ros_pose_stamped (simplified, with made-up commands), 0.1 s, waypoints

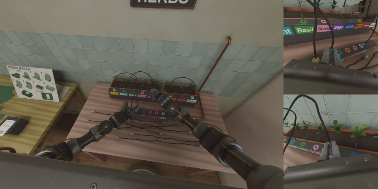R 699 -9 151, 81 36 -47, 41 -91 0, 11. L 560 102 89, 77 -44 -47, -50 -87 0, 11. Base. Camera 125 9 802, 62 8 -78, 12 -99 0
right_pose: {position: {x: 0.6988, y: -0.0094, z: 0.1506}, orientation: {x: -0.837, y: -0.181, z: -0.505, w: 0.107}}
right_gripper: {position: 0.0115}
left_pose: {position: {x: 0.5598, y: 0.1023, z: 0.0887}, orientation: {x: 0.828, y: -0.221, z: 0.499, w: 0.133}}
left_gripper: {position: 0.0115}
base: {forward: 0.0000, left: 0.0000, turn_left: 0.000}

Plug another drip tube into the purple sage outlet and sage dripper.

right_pose: {position: {x: 0.6989, y: -0.0089, z: 0.1513}, orientation: {x: -0.837, y: -0.183, z: -0.505, w: 0.105}}
right_gripper: {position: 0.0001}
left_pose: {position: {x: 0.5602, y: 0.1025, z: 0.0894}, orientation: {x: 0.828, y: -0.221, z: 0.497, w: 0.133}}
left_gripper: {position: 0.0003}
base: {forward: 0.0000, left: 0.0000, turn_left: 0.001}
